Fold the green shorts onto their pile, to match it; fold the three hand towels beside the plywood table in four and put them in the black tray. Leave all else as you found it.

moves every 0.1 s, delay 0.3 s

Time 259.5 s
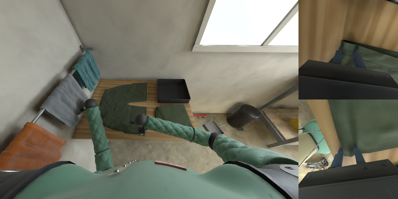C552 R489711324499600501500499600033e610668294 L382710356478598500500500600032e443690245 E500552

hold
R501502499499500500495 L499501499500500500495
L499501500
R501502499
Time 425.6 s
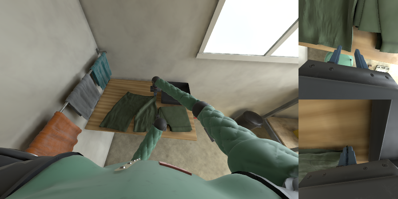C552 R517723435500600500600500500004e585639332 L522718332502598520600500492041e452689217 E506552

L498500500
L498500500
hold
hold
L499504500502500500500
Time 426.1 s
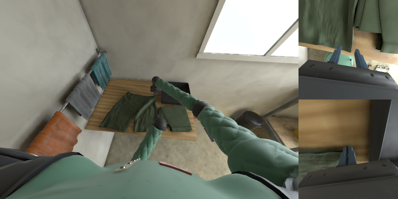C552 R517723435500600500600500500004e585639332 L521718332502598520600500491041e452689218 E506552

L499509501504500500500
L499512502505500499500
L499513503506500499500
L499514502506500499500
L499513501504500500500
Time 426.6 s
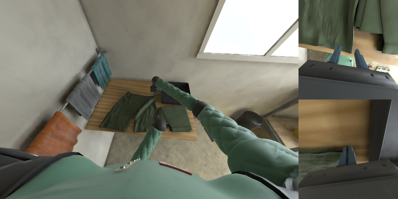C552 R517723435500600500600500500004e585639332 L521721333502597524600500491041e449689216 E506552

L499511501502500500500
L500509501
L500507500
L500505499
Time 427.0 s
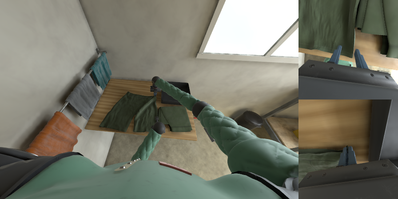C552 R517723435500600500600500500004e585639332 L521727334502595530600500492041e447689215 E506552

L499502499
hold
hold
L500502499500500500489
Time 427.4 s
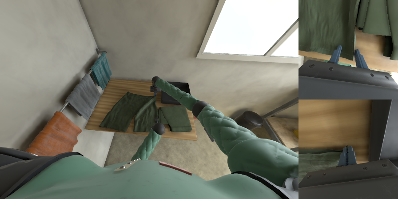C552 R517723436500600500600500500004e585639332 L521730335502595531600500492041e447689215 E506552

hold
hold
L500502499500500499500
L499502499500500499490
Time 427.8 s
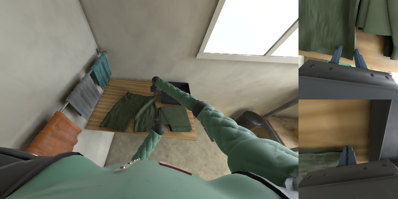C552 R517723436500600500600500500004e585639333 L521730335502595531600501492031e447689215 E506552

hold
L499502499500500499490
L498502499
L498502499500500500494
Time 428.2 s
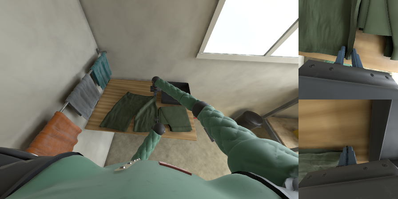C552 R517723436500600500600500500004e585639333 L521730335502595531600501492021e447689215 E506552

L497502499499500500494
hold
L497502499
hold
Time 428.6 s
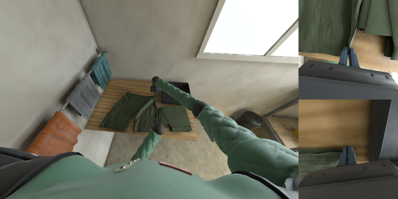C552 R517723436500600500600500500004e585639333 L520730335502595531600500491008e446689215 E506552

hold
hold
L501495495
L503488492
L505483491
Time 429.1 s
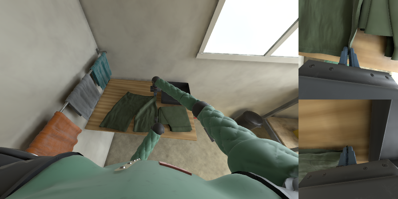C552 R517723436500600500600500500004e585639333 L520730335503595531600500491007e446689215 E506552

L505483491
L503489494
L501495497
hold
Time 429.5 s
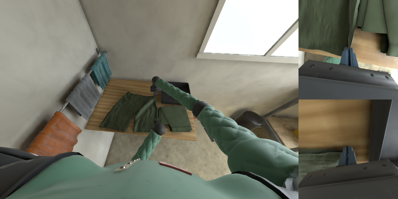C552 R517723435500600500600500500004e585639332 L521725332503595531600500492003e447688213 E506552

hold
hold
hold
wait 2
R502498499 L501499499 B500500501
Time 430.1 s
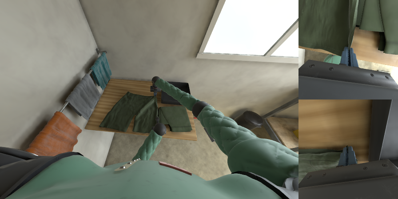C552 R517723435500600500600500500004e585639332 L522723331502595530600500492003e448688212 E506552

R506498499500501500500 L503499499 B500500503
R511498498 L506499498501501500500 B500501506
R516499498500502500500e507497501 L509499498501502500500 B500501510
R521499497500502500500 L511499497500503500500 B499501513
R526498497500503500500 L513498497500504500500 B499501516
R530498495500504500500 L516498496500504500500 B499502518
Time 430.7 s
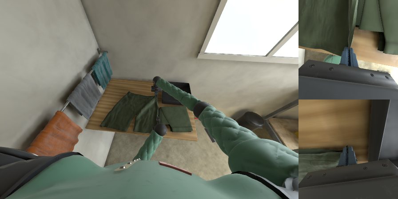C552 R522723435500600500600500498004e589639332 L524723331503595531600500490003e449688213 E506552

R533497496500504499500 L518499496500504499500 B499502520
R535499495500504499500 L519499496500504499500 B499502522
R535499494500504500500 L519499495500505500500 B499501523
R536499493500504500500 L518498495500505500500 B499501522
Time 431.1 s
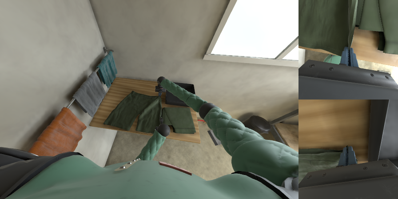C552 R534723434500600500600500493004e598639329 L531723330505595531599500485003e451688214 E506552

R536498492500504500500e521498492 L518499494500504500500 B499502522
R534498492500504500500e520497493 L518499493500504500500 B499502522
R531498492500504500500e518498493 L517499494500504500500 B499502521
R528498492500504500500 L515498495500504499500 B499502519
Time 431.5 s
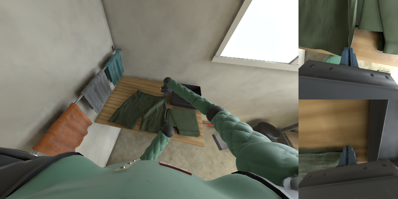C552 R549723432500600500599500487004e609640324 L539723328507595530598500478003e454688216 E506552

R524498493500503500500 L513498495500504499500 B499501516
R520498493500502500500 L510499495500503500500 B499501514
R515498495500502500500 L507499496500502500500e503500508 B500501510
R511498496 L505499497 B500501507
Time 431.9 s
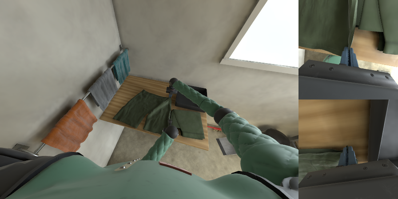C552 R562723429500600500598500481004e618639319 L546723326509595530596500472003e456688217 E506552

R505498498 B500500504
hold
L499498499
hold
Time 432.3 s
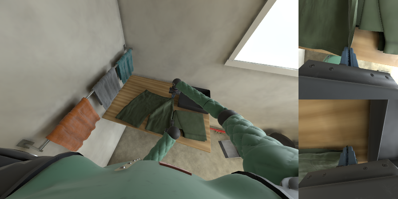C552 R567723428500600500598500479004e621639317 L548724325509595529596500471003e456688218 E506552

hold
L499498499
R498496499500501500500 L498494497501501500500
R497493498500502500500 L497489495
R495491498500503500500 L495485494502502500500
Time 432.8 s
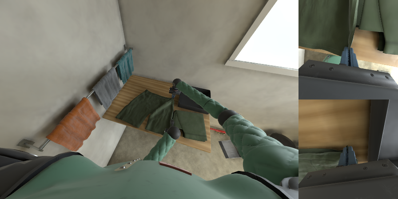C552 R567723428500600500598500479004e621639317 L548723325509595529596500471003e457688218 E506552

R494490498500504499500 L494482494502502500500
R492489499500505499500 L492478494502502500500
R491487501500504500500 L491475495503502500500
R490486502500503500500 L488473497504502500500
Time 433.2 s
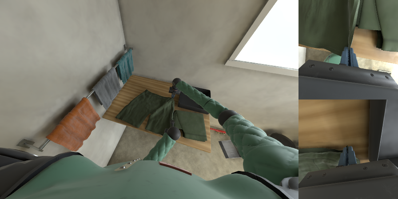C552 R566721428500600500597500475004e621639317 L547719324510594531595501468003e455688217 E506552

R489485503500502500500 L485471499504502499500
R487485503500501500500 L482469501504501499500
R487484504500502500500 L478468502504501499500
R487485504 L475468503504501499500
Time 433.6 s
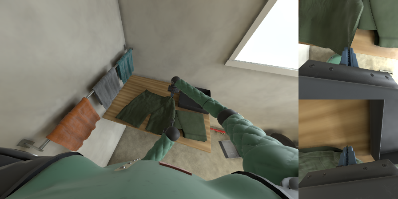C552 R561716429500600500595500470004e620639319 L542707322511593536594502465003e450689215 E506552

R486485505500501500500 L473468505504501500500
R485485505500501500500 L474469506504501500500e486502512
R486486505500501500500 L475472507503500499500e487502512
R488488504500501500500 L476474506503500499500
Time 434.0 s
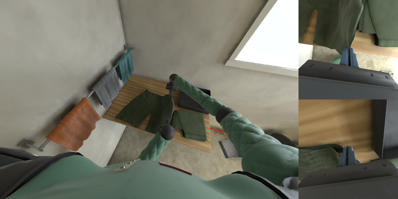C552 R556710431500600500595500468004e617638321 L532694324513590541593503464003e444689216 E506552

R490490503500501500500 L480479505
R494494502 L489488502
R497496500 L496494500501500500500
hold
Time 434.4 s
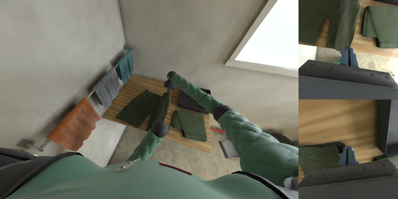C552 R552705433500600500594500466004e615636324 L523684327514589544593504464003e439689218 E506552

hold
hold
hold
R498499500 L498499499
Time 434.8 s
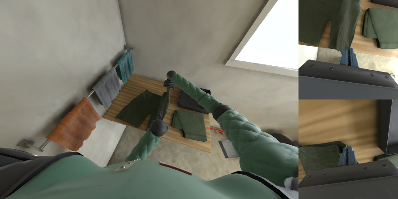C552 R551705433500600500594500466004e614636324 L522682327514588545593504464003e438689218 E506552

R496499500 L498499499
hold
hold
hold
hold
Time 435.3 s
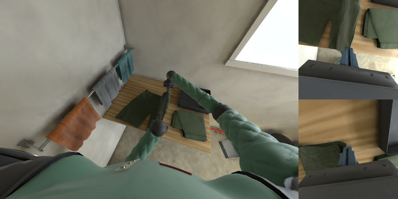C552 R551705433500600500594500466004e614636324 L522682327514588545593504464003e438689218 E506552

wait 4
R502498499500501500500 L500499499500501500500 B500500502
R506498498 L503499498 B500500504
R510498497500501500500 L505498498500501500500 B499501507
R514498496501502500500 L507498498500502500500 B499501509
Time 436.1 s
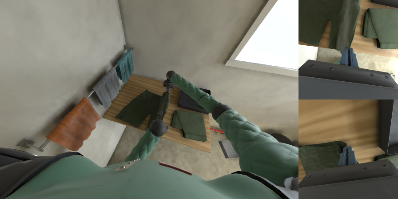C552 R550705433500600500594500466004e613636324 L522682327514588545593504464003e438689218 E506552

R518498495501503500500e509498498 L509498497500503500500 B499501511
R522498494500503500500e512496496 L511499497500503500500 B499501514
R524498494500503500500 L513499497500503500500 B499501516
R528499493500504500500 L514499497500503500500 B499502518
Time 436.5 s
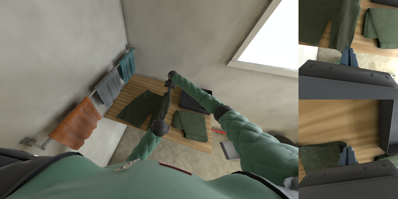C552 R556705432500600500593500463004e618636322 L525682327515588545592504461003e439689219 E506552

R530498492500504500500 L515499496500504500500 B499502519
R531497490500504499500 L516498495500505499500 B498502521
R533498489500504499500 L518498494500505499500 B498502522
R535499488500504500500 L518498494500504500500 B498502523
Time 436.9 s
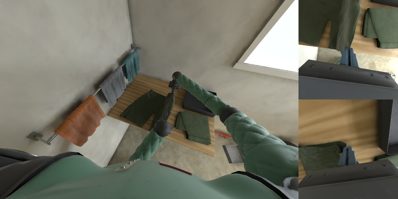C552 R567705430499600500591501459004e625636318 L531683326516588544590505457003e442690221 E506552

R536498487500505500500 L519498494500504500500 B499502523
R537498486500505500500e521495486 L519499494500505500500 B499502524
R536499486500505500500 L518499494500505500500 B498502524
R535498486500505500500 L518499493500505500500 B498502524
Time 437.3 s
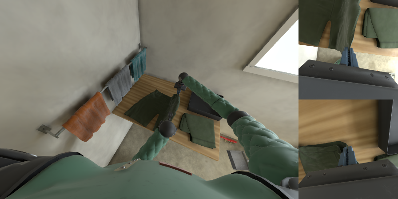C552 R579705426500600500589500454004e633635312 L538683324519588543588504452003e445690223 E506552

R533498484500505500500 L518498492500505499500 B498502524
R533497485500504500500 L517498493500505499500 B498502523
R530498485500504500500 L516498493500504500500 B498502521
R528498486500504500500 L515499493500504500500 B499502520
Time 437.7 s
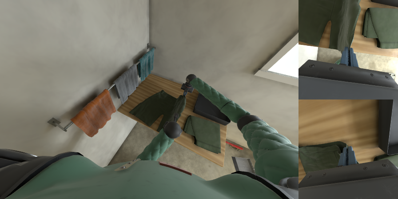C552 R595706421500600500585500448004e642634304 L546683322522589541584504446003e448690225 E506552

R527498486500504500500 L514499493500504500500 B499501519
R523499487500503500500 L512498494500503500500 B499501517
R521498488500503500500e511495492 L511498494500503500500 B499501515
R517497490500503500500 L509499494500503499500 B499501513
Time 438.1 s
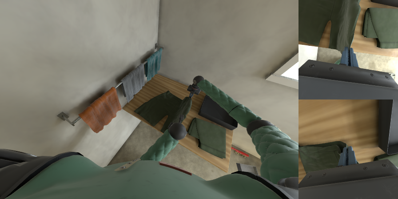C552 R609705415500600500582500442004e650633297 L554683320525588539580504440003e452690227 E506552

R514497491 L507499495 B499501511
R510498493500501499500 L505498496500502500500 B499501508
R507498495500501499500 L503498497 B500501506
R504498497500501500500
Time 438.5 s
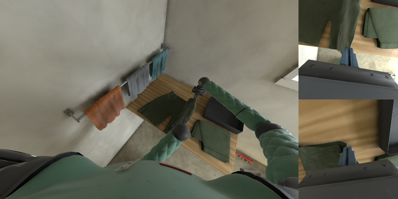C552 R618705411500600500579500439004e656630291 L559682318527588538577504437003e454690228 E506552

hold
hold
L499498498
hold
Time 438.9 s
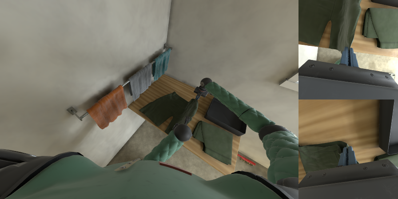C552 R622705409500600500578500437004e658630289 L561682317527589538576504435003e455690228 E506552

hold
hold
R499498499
hold
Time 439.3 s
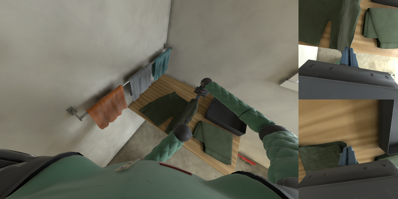C552 R622705409500600500578500437004e658630289 L561682317527588538576504435003e455690228 E506552

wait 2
R495496502 L493494504501500499500
R491494506 L487490509
R488493509500501500500 L481487514502500499500
R487492510 L478484517503500498500
R485491511 L475482519503500498500
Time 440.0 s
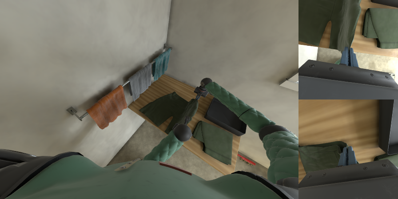C552 R621705409500600500578500437004e657630290 L560682318528588538576504435003e454690229 E506552

R484490512501501500500 L474482519503500498500
R484491512 L474481519503500498500
R484491512500501500500 L474480520503499498500
R485491511500501499500 L476482519503500498500
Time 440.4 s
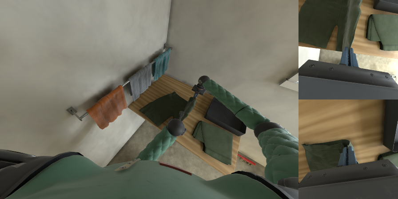C552 R615702414500600500577500437004e653630295 L550675326530586541576504435003e448691234 E506552

R486491511 L477483518503500498500
R488492510500501500500 L480486515
R490494507 L484488510502500499500
R495495503 L490492506
